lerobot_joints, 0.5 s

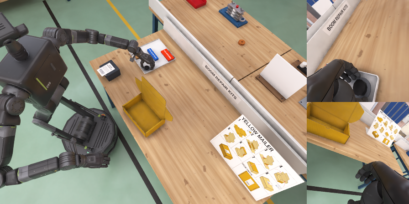R joints 13 67 -23 115 63 -54 8, 413 -312 939, 1 3 -100, 90 43 2, 54, tips 15 13 124, 21 81 125, 4 82 126, -13 82 122, -27 84 109. L joints 10 49 -10 81 49 -49 2, 472 473 820, 0 0 -100, -100 -3 0, 50, tips 15 -14 124, 21 -79 125, 4 -80 126, -13 -79 121, -28 -82 109. Torso joints 376. Base. Camera 743 -449 2060, -10 45 -89, 97 25 1
{"right_j1.pos": 13.0, "right_j2.pos": 67.1, "right_j3.pos": -22.8, "right_j4.pos": 115.3, "right_j5.pos": 62.7, "right_j6.pos": -53.9, "right_j7.pos": 8.2, "right_grip.pos": 56, "right_thumb_x.pos": 14.8, "right_thumb_y.pos": 12.6, "right_thumb_z.pos": 124.0, "right_index_x.pos": 21.1, "right_index_y.pos": 81.1, "right_index_z.pos": 125.3, "right_middle_x.pos": 3.9, "right_middle_y.pos": 81.7, "right_middle_z.pos": 125.6, "right_ring_x.pos": -12.5, "right_ring_y.pos": 82.0, "right_ring_z.pos": 121.8, "right_little_x.pos": -27.4, "right_little_y.pos": 83.6, "right_little_z.pos": 109.3, "left_j1.pos": 9.7, "left_j2.pos": 49.3, "left_j3.pos": -10.2, "left_j4.pos": 81.4, "left_j5.pos": 48.7, "left_j6.pos": -49.2, "left_j7.pos": 2.1, "left_grip.pos": 52, "left_thumb_x.pos": 15.0, "left_thumb_y.pos": -13.9, "left_thumb_z.pos": 124.3, "left_index_x.pos": 20.7, "left_index_y.pos": -78.8, "left_index_z.pos": 125.1, "left_middle_x.pos": 4.1, "left_middle_y.pos": -79.6, "left_middle_z.pos": 125.6, "left_ring_x.pos": -12.9, "left_ring_y.pos": -79.3, "left_ring_z.pos": 121.3, "left_little_x.pos": -27.5, "left_little_y.pos": -81.5, "left_little_z.pos": 109.3, "t1.pos": 375.9, "forward.pos": 0.0, "left.pos": 0.0, "turn_left.pos": 0.0}

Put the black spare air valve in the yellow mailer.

{"right_j1.pos": 13.0, "right_j2.pos": 67.1, "right_j3.pos": -22.8, "right_j4.pos": 115.3, "right_j5.pos": 62.7, "right_j6.pos": -53.9, "right_j7.pos": 8.2, "right_grip.pos": 56, "right_thumb_x.pos": 14.6, "right_thumb_y.pos": 12.6, "right_thumb_z.pos": 123.9, "right_index_x.pos": 21.1, "right_index_y.pos": 81.0, "right_index_z.pos": 125.3, "right_middle_x.pos": 4.0, "right_middle_y.pos": 81.8, "right_middle_z.pos": 125.4, "right_ring_x.pos": -12.6, "right_ring_y.pos": 81.9, "right_ring_z.pos": 121.8, "right_little_x.pos": -27.1, "right_little_y.pos": 84.5, "right_little_z.pos": 109.3, "left_j1.pos": 9.7, "left_j2.pos": 49.4, "left_j3.pos": -10.1, "left_j4.pos": 81.5, "left_j5.pos": 48.7, "left_j6.pos": -49.2, "left_j7.pos": 2.2, "left_grip.pos": 43, "left_thumb_x.pos": 15.1, "left_thumb_y.pos": -14.1, "left_thumb_z.pos": 124.3, "left_index_x.pos": 20.7, "left_index_y.pos": -70.9, "left_index_z.pos": 125.2, "left_middle_x.pos": 4.1, "left_middle_y.pos": -69.3, "left_middle_z.pos": 125.6, "left_ring_x.pos": -12.9, "left_ring_y.pos": -70.2, "left_ring_z.pos": 121.4, "left_little_x.pos": -27.6, "left_little_y.pos": -74.1, "left_little_z.pos": 109.3, "t1.pos": 375.9, "forward.pos": 0.1, "left.pos": -0.3, "turn_left.pos": 0.0}
